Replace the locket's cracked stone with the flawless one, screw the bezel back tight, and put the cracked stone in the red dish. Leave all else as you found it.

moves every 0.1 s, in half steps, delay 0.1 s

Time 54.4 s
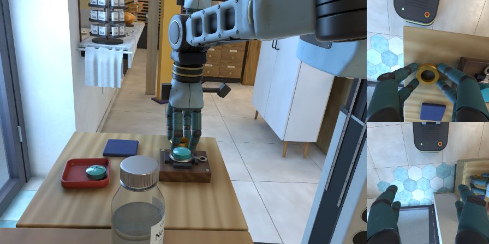C523 R513527455500600500499500400112t519434631i519566631m481566631r481434631e535481528 L508569397500600500517500402031t518523631i519476631m481477631r481523631e550494336

Lt500497498i500507497m500509496r500493497
Lt500492497i500514495m500516494r500486495
L503488501t500490497i500516495m500518494r500483494
L503468501i500514496m500516495
L503442497500496500500t500491497i500513496
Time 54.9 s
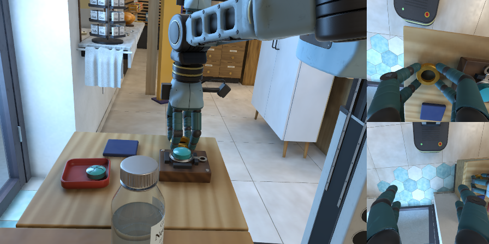C523 R513527455500600500499500400112t519434631i519566631m481566631r481434631e535481528 L508569397500600500517500402026t519522630i519480630m481479630r481522631e550494336

L503416488500488500500
L501410464500482500500
L503422435500478500500
L503448406499476498500
L503474391499476498500e566494457
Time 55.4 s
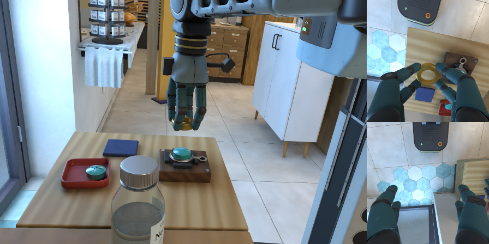C523 R513527455500600500499500400112t519434631i519566631m481566631r481434631e535481528 L509555391499600501526501403025t519521630i519480630m481479631r481521630e555490332

L503498395497476499500
L502516413497476499500
L502522442497478499500
L503518468
hold
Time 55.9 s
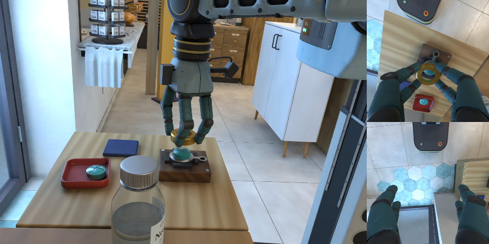C523 R513527455500600500499500400112t519434631i519566631m481566631r481434631e535482528 L509555374500600500541500409025t519521630i519480630m481479631r481521630e566490325

hold
hold
hold
L501512502500494500500
L501524502500488500500
L501532502500482500500
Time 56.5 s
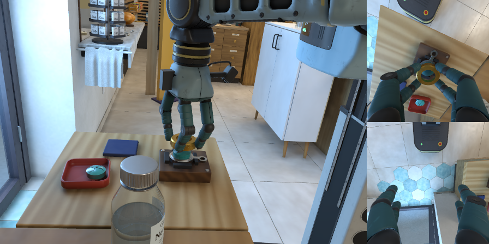C523 R513527455500600500499500400112t519434631i519566631m481566631r481434631e535482528 L509557373500600500544500410025t519521630i519480630m481479631r481521630e567491324

L501530502501490502500
L503520501501532502500
L503510501501582502500
L503504503498624501500
L503502503498646501500t499492498i501513495m501515495r501484494e496498502
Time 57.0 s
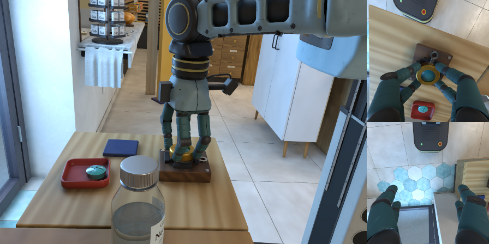C523 R513527455500600500499500400112t519434631i519566631m481566631r481434631e535482528 L509561373500600500528500404025t519521630i519479630m481479631r481521630e567492324

L503502501498654501500
L503500501500656500500i501513495m501515495r501484494
L503500501498656501500i501513496m501515495r501484495
L501500502498656501500i501513496m501515495r501485495
L501500502498656501500i501513496m501515495r501485495e497494503
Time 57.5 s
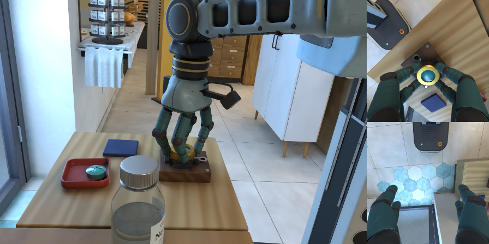C523 R513527455500600500499500400112t519434631i519566631m481566631r481434631e535481528 L509562373500600500433500426025t519521630i519479630m481479631r481521630e566492324

L501500502498658501500i501513496m501515495r501485495
L501500502498658501500i502513496m502515495r502485495
L501500502498658501500i502513496m502515495r502485495
L501500502500656500500i502513496m502515495r502485495
L501500502500656500500i502513496m502515495r502485495
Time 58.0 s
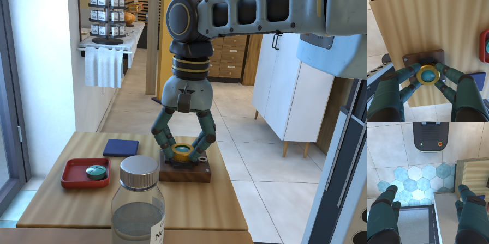C523 R513527455500600500499500400112t519434631i519566631m481566631r481434631e535482528 L509562373500600500402500521026t519521630i519479630m481479631r481521630e566492324

L501500502500656500500i502513496m502515495r502485495e500498500
L501500502499656503500i502513496m502515495r502485495
L501500502499656503500i502513496m502515495r502485495
L501500502499656503500i502513496m502515495r502485495
L501500502500658500500i502513496m502515495r502485495e498498501
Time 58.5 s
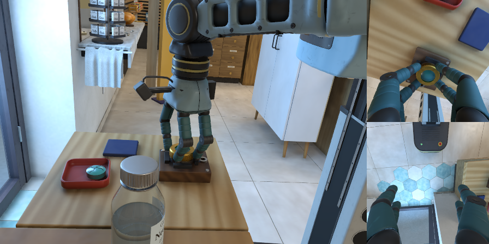C523 R513527455500600500499500400112t519434631i519566631m481566631r481434631e535482528 L509562373500600500468500595026t519521630i519479630m481479631r481521630e566492324

L502500504500658500500i502513496m502515495r502485495
L502500504500658500500i502513496m502515495r502484495
L503500503498656501500i502513496m502515495r502484495
L503500503498656501500i502514496m502515495r502485495e497496503
L503500501498656501500i502514495m502515494r502485494
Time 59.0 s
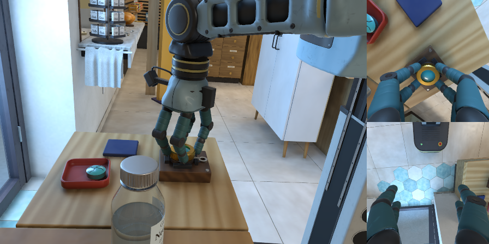C523 R513527455500600500499500400112t519434631i519566631m481566631r481434631e535481528 L509562373500600500566500575026t519521630i519479630m481479631r481521630e566492324

L503500501500656500500i502514495m502515494r502485494
L503500501500656500500i502514495m502515495r502485494
L501500502500656500500i502514495m502515495r502485495
L501500502500650500500i502514495m502515495r502485495e496498502
L503500501500612500500i502514495m502515495r502485495
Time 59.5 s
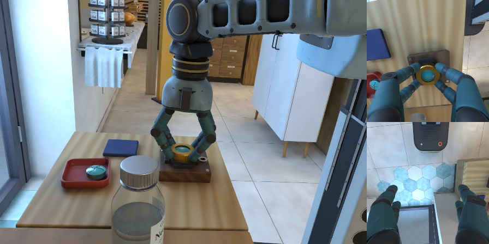C523 R513527455500600500499500400112t519434631i519566631m481566631r481434631e535482528 L509562373500600500598500481025t519521630i519479630m481479630r481521630e566492324

Li502514495m502515495r502485495
Li502514495m502515495r502485495
Li502514495m502515495r502485495
Li502514495m502515495r502485495
Li502514495m502515495r502485495
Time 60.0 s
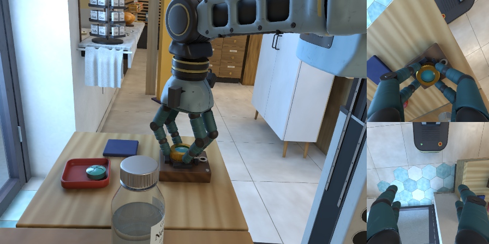C523 R513527455500600500499500400112t519434631i519566631m481566631r481434631e535481528 L509562373500600500584500446027t519522630i519478630m481478630r481521630e566492324

Lt499494498i502510496m502512496r502488496
Lt500498500i501504499m501504499r501496499
Lt500501500i500499500m500499500r500501500
Lt500503500i500497500m500497500r500503500
L501500502498492501500t500504500i500496500m500496500r500504500
L501500502500452500500
L501498502500408500500
L503498501500370500500t500502500i500498500m500498500r500502500
L503496501500354500500r500502500e497496503
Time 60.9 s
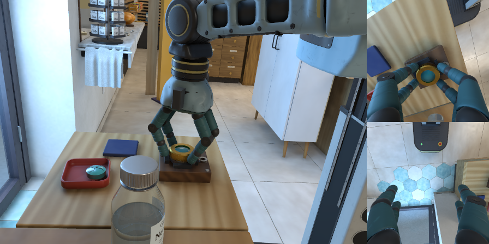C523 R513527455500600500499500400112t519434631i519566631m481566631r481434631e535481528 L509562373500600500595500470035t519525630i519474630m481474631r481525630e566492324

L503498503500346500500t500502501i500498501r500502501
L502498504500344500500i500498501r500502501
L503498503500344500500t500502501m500499501
L501498502500344500500
L503498501500344500500e500498500
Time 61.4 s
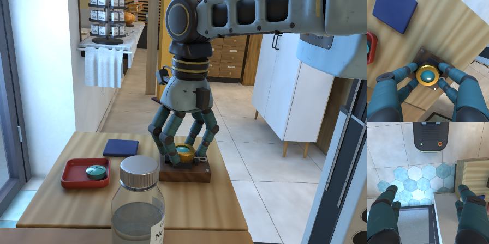C523 R513527455500600500499500400112t519434631i519566631m481566631r481434631e535482528 L509562373500600500576500566040t519528631i519472631m481472631r481528631e566492324

L503498501500344500500
L503498501500344500500
L503498501500344500500
L501498502500344500500
L501498502500344500500e500498500
